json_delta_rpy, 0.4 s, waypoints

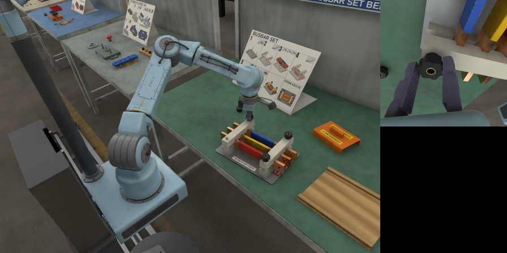R 561 -65 107, 0 0 -100, -83 -56 0, 31. Camera -119 -666 824, 42 65 -63, 78 -62 -12

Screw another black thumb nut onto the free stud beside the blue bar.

{"arm": {"position": {"x": -0.4, "y": -1.5, "z": 0.8}, "rotation": {"roll": 0.1, "pitch": 0.2, "yaw": 4.8}, "grip": 0.55}}
